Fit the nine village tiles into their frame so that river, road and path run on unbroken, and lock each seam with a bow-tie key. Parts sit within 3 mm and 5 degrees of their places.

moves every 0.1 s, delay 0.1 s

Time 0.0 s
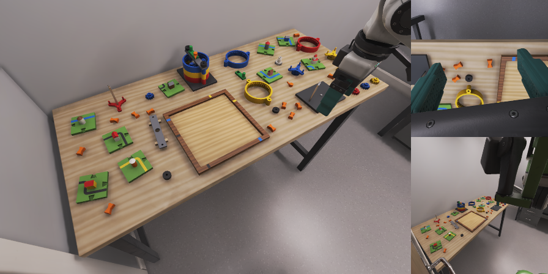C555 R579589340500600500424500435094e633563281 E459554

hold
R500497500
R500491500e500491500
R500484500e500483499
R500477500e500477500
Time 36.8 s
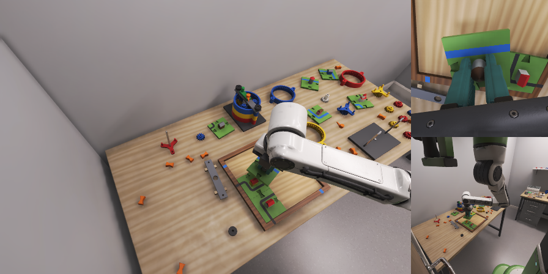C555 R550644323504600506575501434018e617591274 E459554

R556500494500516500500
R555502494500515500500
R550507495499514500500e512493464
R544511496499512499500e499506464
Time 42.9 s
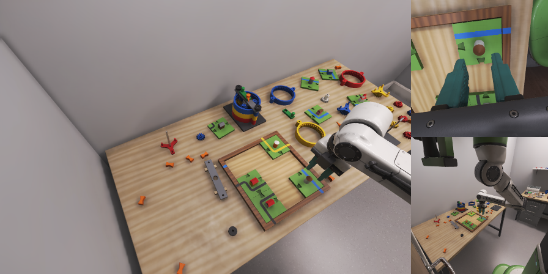C555 R585643319499600500554501416032e630585246 E459554

R500500500
hold
hold
B500498501
B499494501
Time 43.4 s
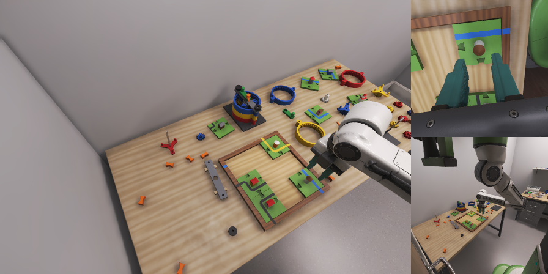C555 R585642319500600500554500416032e630585246 E459554

B498489502
B498484504
B498479505
B497475505
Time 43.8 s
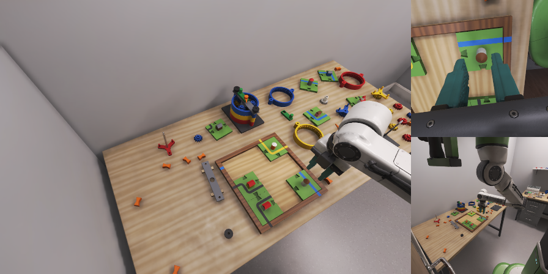C555 R585642319500600500554500416032e629585245 E459554

B496472506
B496468508
B495465509
B495461509
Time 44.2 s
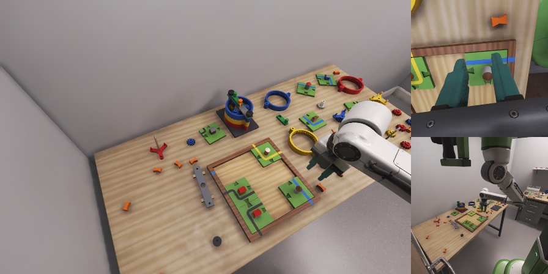C555 R585642319500600500554500416032e628585245 E459554

B494458509
B494456510
B494453511
B494451511
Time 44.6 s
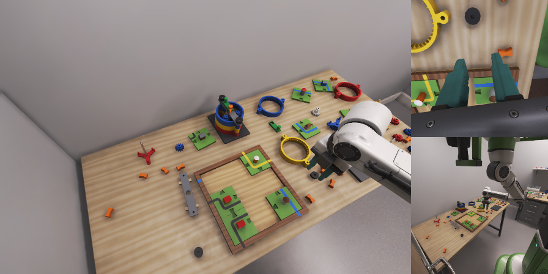C555 R585642319500600500554500416032e628585245 E459554

B494450511
B493449511
B493448512
B493448512
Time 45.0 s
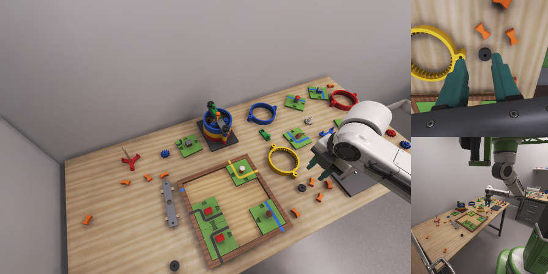C555 R585642319500600500554500416032e627585244 E459554

B493448512
B494449512
B494450512
B494451511
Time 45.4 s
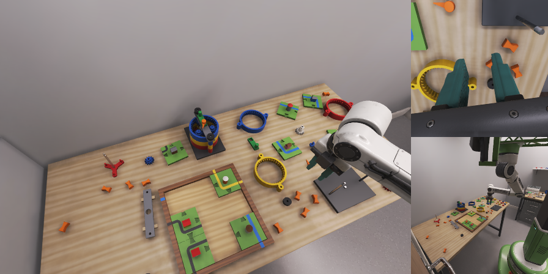C555 R585642319500600500554500416032e628585244 E459554

B494453510
B494455510
B494457510
B494460509
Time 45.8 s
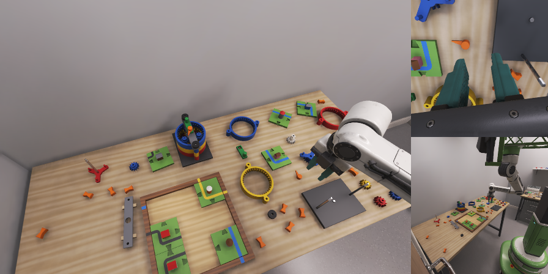C555 R585642319500600500554500416032e628585245 E459554

B495464508
B496467508
B496470507
B497475506
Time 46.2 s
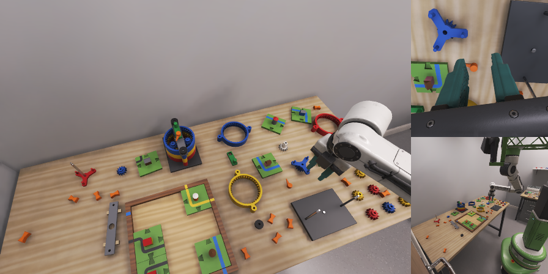C555 R585642319500600500554500416032e628585245 E459554

B497479505
B498483504
B498488502
B499492501
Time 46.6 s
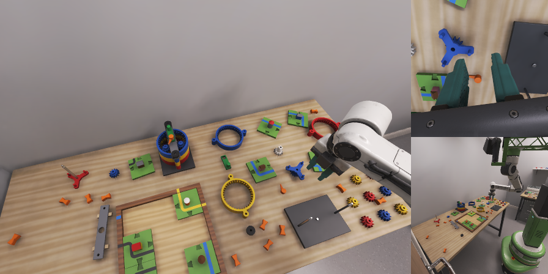C555 R585643319500600500554500416032e629585246 E459554

hold
hold
hold
hold
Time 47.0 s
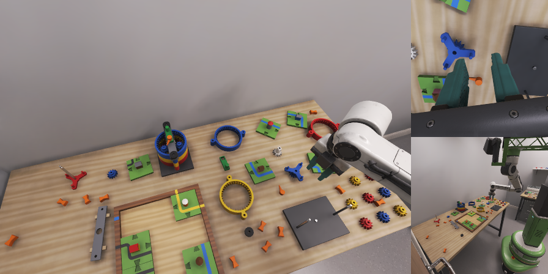C555 R585642319500600500554500416032e630585246 E459554

hold
hold
E506506
E522522
E539540
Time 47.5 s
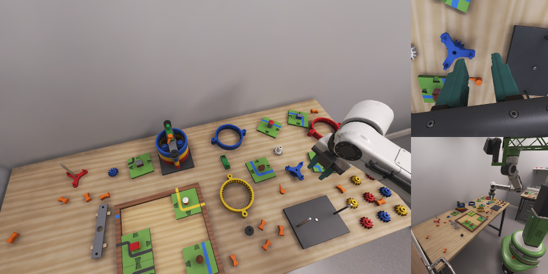C556 R586642318500600500553500415032e630585244 E460555

E543544
E531532
hold
hold
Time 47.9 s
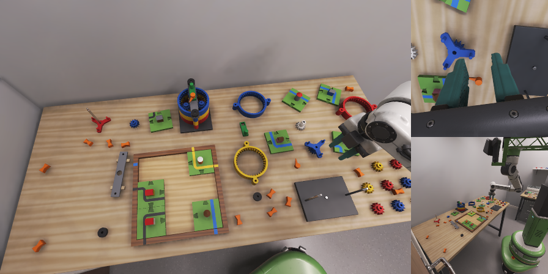C565 R599639306500600500539500408032e630582226 E469564

hold
hold
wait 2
R503500507500503500504
R506501516500506500500
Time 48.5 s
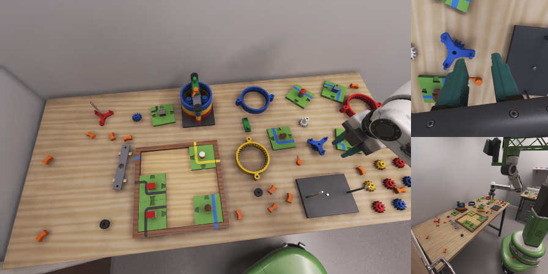C566 R599639305500600500538500407032e630582225 E470565

R511503528500511500500
R515503537500515500500
R517503544500517500500
R518503547500518500500
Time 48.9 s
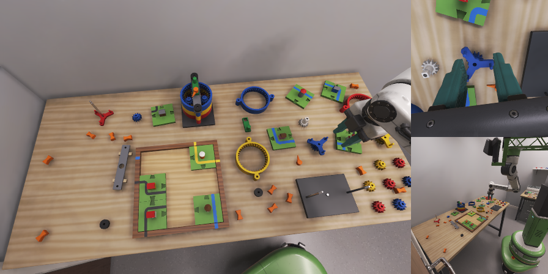C566 R604640316500600500523500403036e629584234 E470565

R519503548500518500500
R519503548501518499500
R519503548501519499500
R520503549501519500500
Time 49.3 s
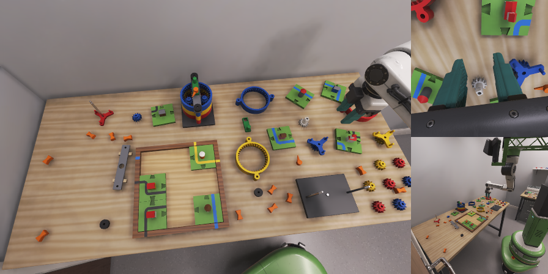C566 R612642337500600499496499400036e626584253 E470565

R520503549501519500500
R519503548501518499500
R518504545501517499500
R516505540501516499500
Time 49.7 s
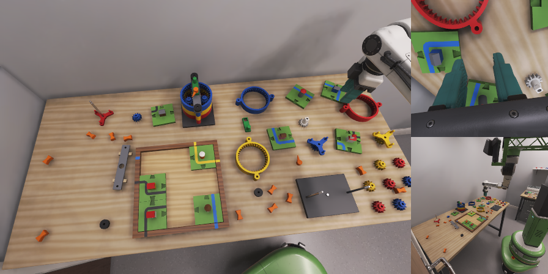C566 R620643358500600499469499405036e623579272 E470565

R512507529501511499500
R508507518501506499500
R504505508501503500500
R502501503
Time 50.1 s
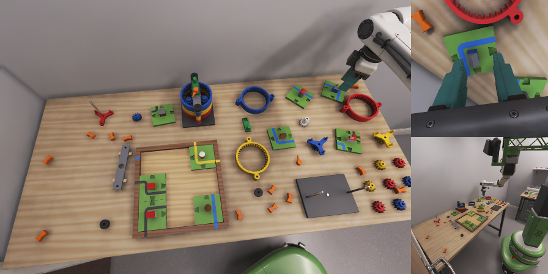C566 R625647370500600500453500412036e617574286 E470565

hold
R501499500500500499500
hold
R499501500
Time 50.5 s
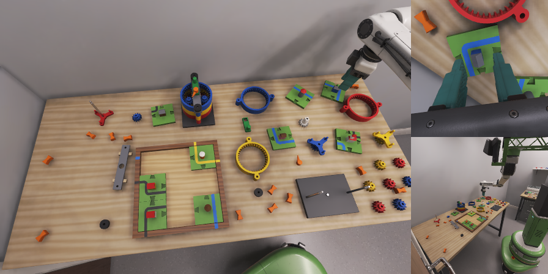C566 R625647371500600500452500412036e617574287 E470565

R498506503500497500500
R497513506500495500500
R497521505
R498526502500499500500
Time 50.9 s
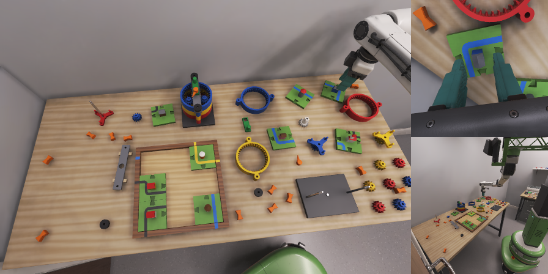C566 R624650372500600500455500410036e615574289 E470565

R500522500500499500500
R500513499500499500474
R500505499
hold
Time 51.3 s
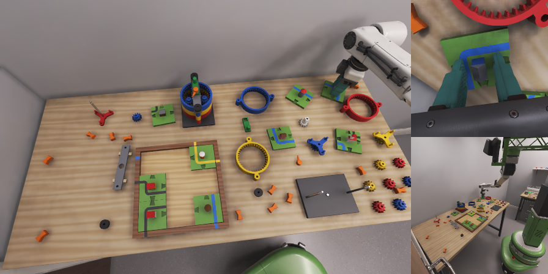C566 R624659373500600500457500410036e610575292 E470565

R501500500
hold
hold
hold
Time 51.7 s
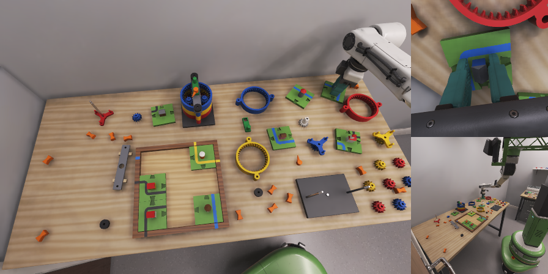C566 R624659373500600500457500410021e610576292 E470565

hold
R500499500
R500491500500500500493
R499480500
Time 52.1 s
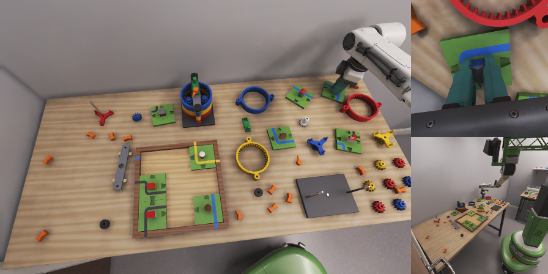C566 R624659373500600500457500410016e610576292 E470565

R497469498e513498489
R492465495500499500500e514499486
R481470486500498500500
R469478478500496500500
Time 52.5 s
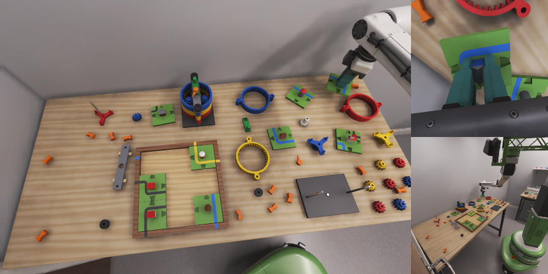C566 R622646371501600500458501409016e616575287 E470565

R458488471499495501504
R453494467499494501500
R451499465499493500500e496523473
R450501465499493500500e492524476
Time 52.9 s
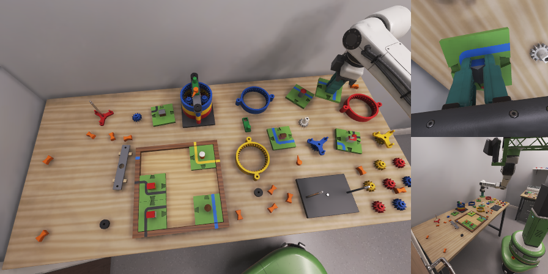C566 R604641359501600501465501406016e619581275 E470565

R449501466499494501500
R450501465499494501500
R450501465500493500500e497509486
R450501465500493500500e500504490
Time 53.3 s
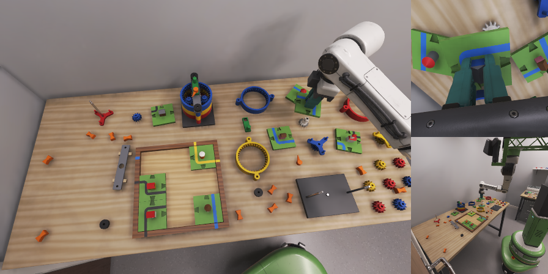C566 R583641344500600501474501403016e616590266 E470565

R451500466499494500500e500502495
R450501465499494501500e500499501
R450501465499493501500e496502502
R451500466499493500500e495501507
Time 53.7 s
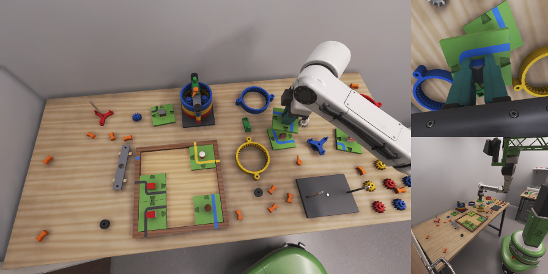C566 R561641329500600501483501401016e616591263 E470565

R451500466499494500500e494500513
R452500466500494500500e488505512
R451500466500494500500e487502518
R451500466500494500500e483502522
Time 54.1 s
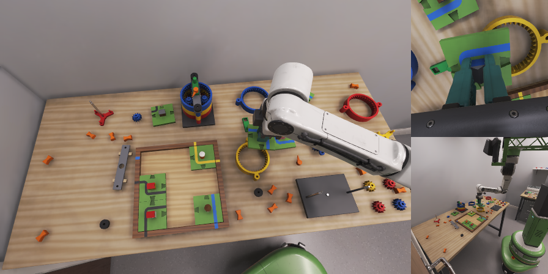C566 R540641314501600500493501400016e613592267 E470565

R452500466499493501500e478504524
R451500465499493501500e474504526
R451501465500494500500e470499533
R452502466500494500500e464503528
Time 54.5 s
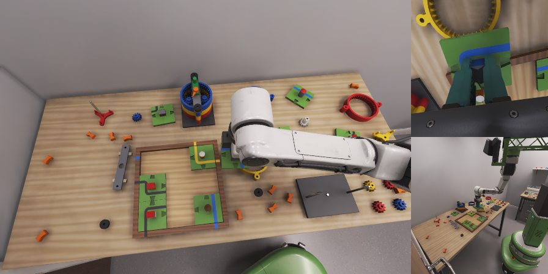C566 R519641299500600500503500400016e603594277 E470565

R456506469500494501500e463504523
R461511473500495501500e466503519
R474514482e476503511
R487515491500499500500
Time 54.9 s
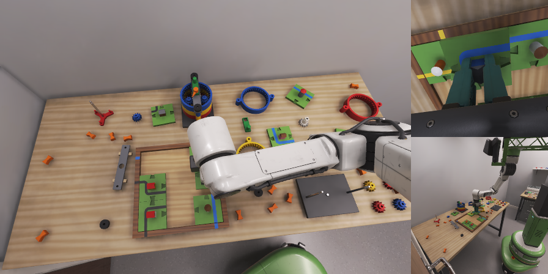C566 R501645286500600500510500401016e588595288 E470565

R496510497
hold
hold
hold
hold
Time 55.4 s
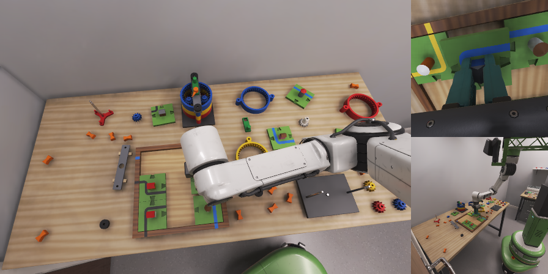C566 R499648285500600500511500401016e584596289 E470565

R501507500500499500500
R502514500
R502516500
R501513500
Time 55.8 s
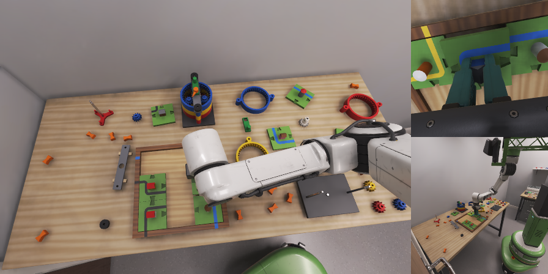C566 R500652285500600500512500401016e585596288 E470565

R500510500
R500508500
R500505500
hold
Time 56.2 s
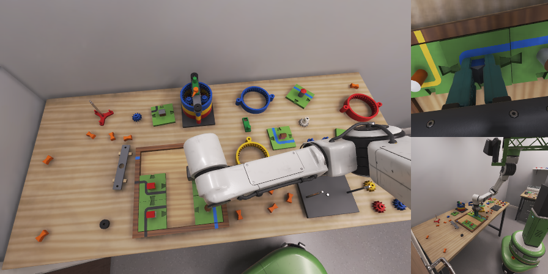C566 R500657285500600500512500401016e585597287 E470565

hold
R500499500500500500514
hold
hold
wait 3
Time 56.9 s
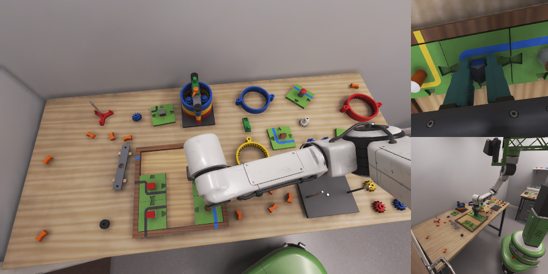C566 R500657285500600500512500401024e585597287 E470565

R500498500
R501490500
R503481501e503495504
R512475505500503500500e512491504
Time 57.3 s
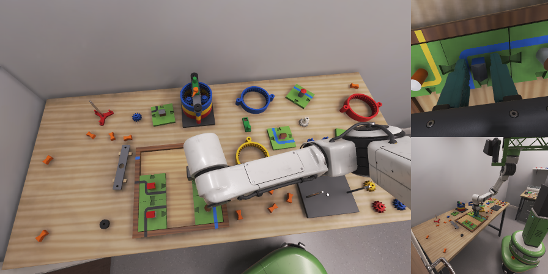C566 R500655285500600500512500401030e585596287 E470565

R523474511500505500510e523488501
R537480518499508500500e537484496
R547488524499510500500e546481490
R552495527500511500500e548479485
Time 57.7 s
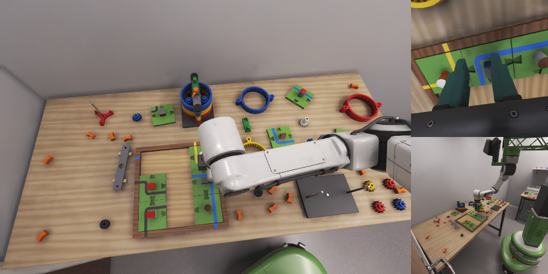C566 R510645289500600500504500400031e595592287 E470565

R551498529500511500500e544479482
R550499531500512500500e536491470
R549500533500512499500e528497467
R548500534500512499500e519503466
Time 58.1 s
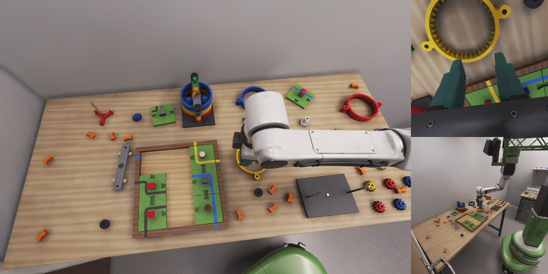C566 R532644302500600500487500401040e614584278 E470565

R548500537500511500500e514502473
R546500537500511500500
R545499539501512499500
R543499541501512499500e501501495
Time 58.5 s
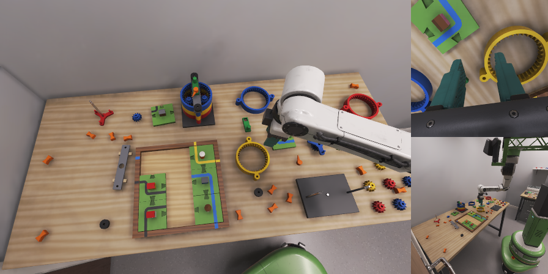C566 R552644318500600499471499404040e621584267 E470565

R542500543500512500500e496505498
R539500543500512500500e496500507
R538500545501511500500
R537500546501511500500
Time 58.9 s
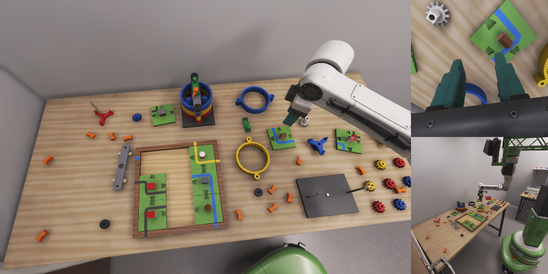C566 R570644336500600499453499411040e621584267 E470565

R535499547500511499500e491495523
R532501546500511499500e485499525
R527504542501510500500e486496525
R520506531501507500500e490494520
